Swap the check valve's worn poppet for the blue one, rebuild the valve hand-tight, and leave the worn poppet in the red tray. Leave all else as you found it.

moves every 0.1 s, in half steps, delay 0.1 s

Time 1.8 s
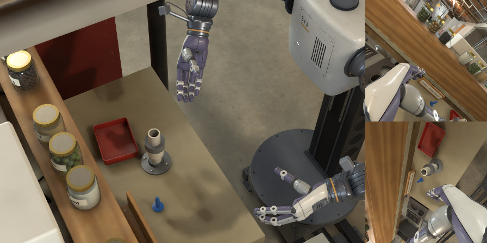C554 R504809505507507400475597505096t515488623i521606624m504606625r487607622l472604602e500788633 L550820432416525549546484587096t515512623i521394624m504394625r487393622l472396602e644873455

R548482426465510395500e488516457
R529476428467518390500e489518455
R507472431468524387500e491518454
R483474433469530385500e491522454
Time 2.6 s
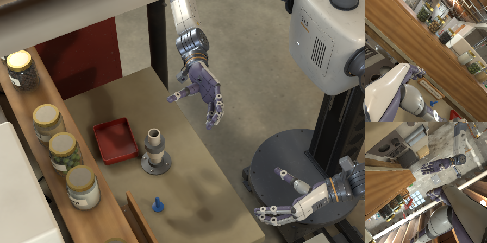C554 R501801478449485415583518447096t515488623i521606624m504606625r487607622l472604602e497794614 L550820432416525549546484587096t515512623i521394624m504394625r487393622l472396602e644873455

R412520469474552396500e501518447
R418524477473554400500e503512448
R430524485474556407500e506508445
R446524491474558411500e510504443
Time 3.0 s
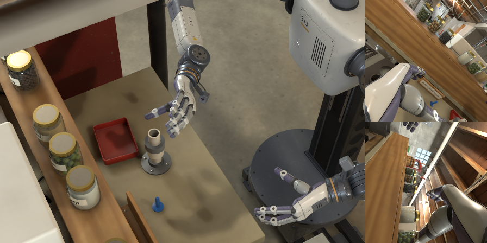C554 R483806472423521440547454425096t515488623i521606624m504606625r487607622l472604602e497797603 L550820432416525549546484587096t515512623i521394624m504394625r487393622l472396602e644873455

R460524498475558415500e512498444
R473522503478556420500e515496445
R485520511481556427500e516496447
R495524518485554432500e517494453
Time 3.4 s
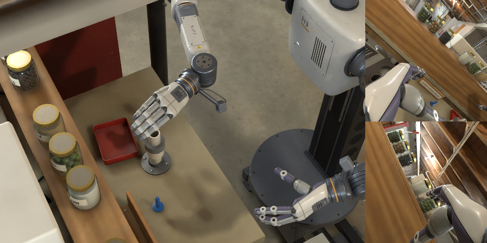C554 R475813473428559464480432429096t515488623i521606624m504606625r487607622l472604602e499798592 L550820432416525549546484587096t515512623i521394624m504394625r487393622l472396602e644873455

R500526524489554435500e516494458
R500528530490554439500e514500463
R499530538495552443500
R497534543499550448500
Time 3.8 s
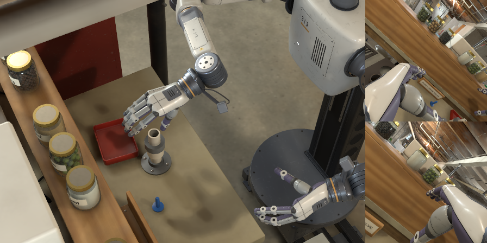C554 R476820480451586482428449453096t515488623i521606624m504606625r487607622l472604602e502797583 L550820432416525549546484587096t515512623i521394624m504394625r487393622l472396602e644873455

R498534545501546453500
R500532544503544457500
R501530541503538462500
R501528537505534467500
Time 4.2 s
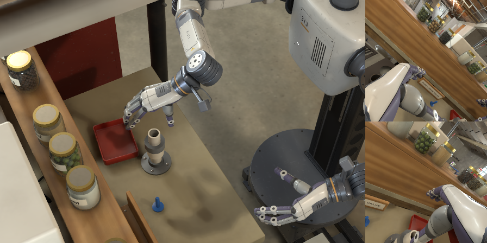C554 R477827489479598494404478482096t515488623i521606624m504606625r487607622l472604602e503800579 L550820432416525549546484587096t515512623i521394624m504394625r487393622l472396602e644873455

R499522533506528473500
R503516527506522478500
R503512521503516483500
R503508512502510490500
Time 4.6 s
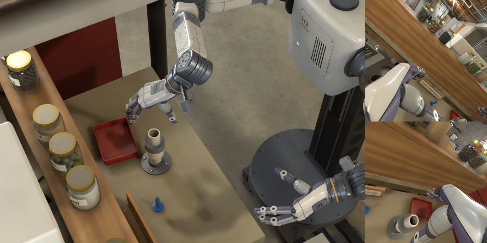C554 R478832496497600499400497500096t515488623i521606624m504606625r487607622l472604602e503802578 L550820432416525549546484587096t515512623i521394624m504394625r487393622l472396602e644873455

hold
hold
R500500500500500500500
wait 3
Ri501500500r500492501l500499501
Ri502500500m501500500r500462496l502480507
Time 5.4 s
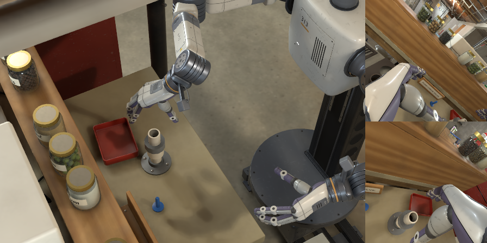C554 R478832497500600500400500503096t515488623i521606624m504606625r487607622l472604602e503803578 L550820432416525549546484587096t515512623i521394624m504394625r487393622l472396602e644873455

Ri502500500m502500500r502437471l505448499
Rm502500500r502446450l507437471
Rr502473451l505458452
Rr501495473
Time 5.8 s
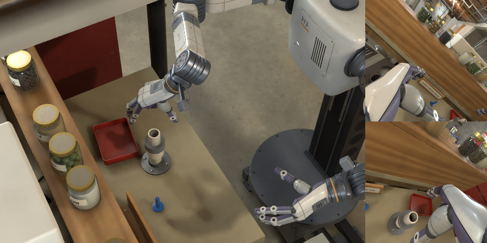C554 R478832497500600500400500503096t515488623i523606624m506606625r489541584l478542590e503803578 L550820432416525549546484587096t515512623i521394624m504394625r487393622l472396602e644873455

Rl500500484
Rr500501497l501500498
R500506500t500511501i501485501m500488500l501501497
R500518500500502500500t500512501
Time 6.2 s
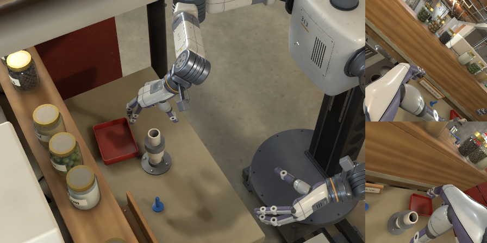C554 R478832497500600500400500503096t515488623i523605624m506606625r490540567l479538563e503803578 L550820432416525549546484587096t515512623i521394624m504394625r487393622l472396602e644873455

R498538501500504500500t500513501i500487500m500488500r500500499
R498562501500506500500t500505500i500496500m500495500
R498580501500508500500t500505500m500495500e496536502
R499590503502508499500t500505500i500498500m500498500
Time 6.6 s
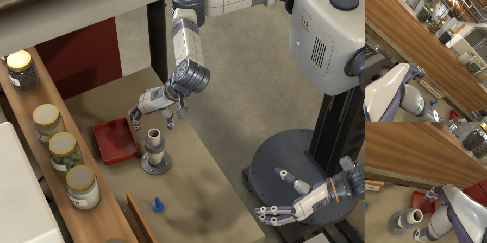C554 R478842497500600500400500506074t515502624i524589625m506592625r490540566l479539560e503807578 L550820432416525549546484587096t515512623i521394624m504394625r487393622l472396602e644873455

R499584503500508500500t500513500i499494500m500495499r500500498l500500498
R499570503500508500500t500505500i500498500m500497500r501500500l500499500
R500548500500506500500t500497500i500502500m500499500r500500501l500500501
R500528500500504500500l500500501
